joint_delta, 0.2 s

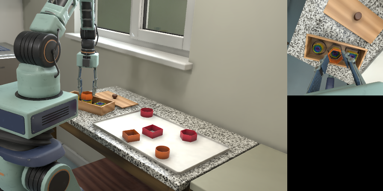R joints -5 41 18 103 -18 40 6, 498 163 85, -1 0 -100, 45 -89 -1, 51. Torso joints 371. Base. Camera -702 -750 557, 85 43 -31, 47 -88 6

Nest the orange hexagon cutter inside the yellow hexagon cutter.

R496511495499496490503495 B500500500
